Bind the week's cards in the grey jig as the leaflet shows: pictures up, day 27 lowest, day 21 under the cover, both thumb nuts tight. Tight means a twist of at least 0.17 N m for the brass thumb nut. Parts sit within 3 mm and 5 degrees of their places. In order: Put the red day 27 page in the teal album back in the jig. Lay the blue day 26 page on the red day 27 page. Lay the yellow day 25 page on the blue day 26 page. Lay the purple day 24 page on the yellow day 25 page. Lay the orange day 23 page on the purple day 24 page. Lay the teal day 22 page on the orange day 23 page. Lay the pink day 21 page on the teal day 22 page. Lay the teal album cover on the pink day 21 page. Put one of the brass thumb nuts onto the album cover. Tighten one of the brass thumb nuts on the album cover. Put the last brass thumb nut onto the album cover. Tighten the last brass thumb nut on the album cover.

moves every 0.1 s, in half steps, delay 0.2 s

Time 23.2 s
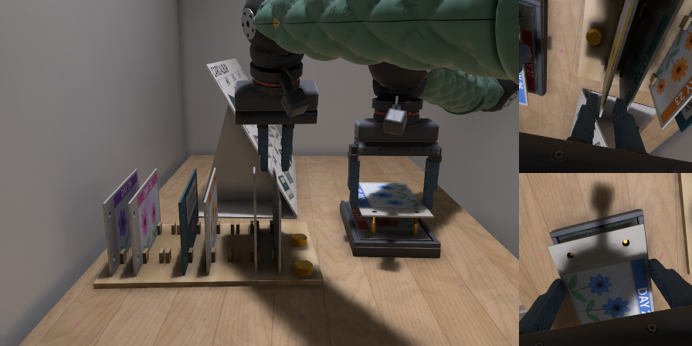C515 R548559416500600500400500506099e630521512 L505544419499595530400500498020e573489296

R503518499 L503514499
R503518499
R503516499
R500512500e492498499
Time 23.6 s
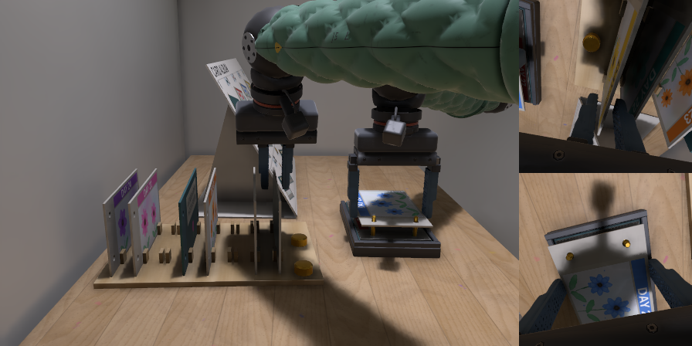C515 R549563416500600500400500506099e631521511 L505551419499595530400500498020e574491296

R500506500
hold
R503498499
R503498499500500500511 L503496499498500499480
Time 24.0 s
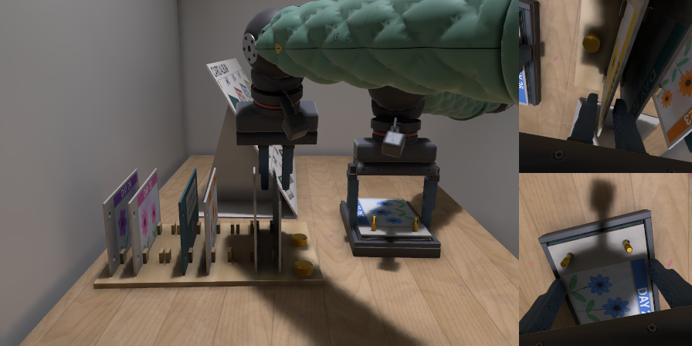C515 R548566416500600500400500506099e631521511 L505551419499595530400500498020e574491296

hold
hold
L502498501
hold
